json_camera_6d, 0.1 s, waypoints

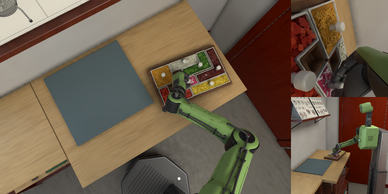R 202 -75 1044, 67 -5 74, -33 -91 24, 12, tips 15 30 125, 24 56 125, 6 59 125, -10 43 56. Base. Camera 1079, 0 -18 -98
{"arm": {"position": [0.202, -0.075, 1.044], "rotation": [-0.659, 0.408, 0.632, -0.333, -0.911, 0.241], "gripper": 0.012, "thumb": [0.015, 0.030, 0.125], "index": [0.024, 0.056, 0.125], "middle": [0.006, 0.059, 0.125], "ring": [-0.010, 0.043, 0.056]}, "base": [0.000, 0.000, 0.000]}

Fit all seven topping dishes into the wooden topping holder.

{"arm": {"position": [0.202, -0.076, 1.044], "rotation": [-0.660, 0.410, 0.629, -0.334, -0.911, 0.244], "gripper": 0.010, "thumb": [0.014, 0.030, 0.125], "index": [0.023, 0.057, 0.125], "middle": [0.006, 0.060, 0.125], "ring": [-0.010, 0.043, 0.056]}, "base": [0.000, 0.000, 0.000]}
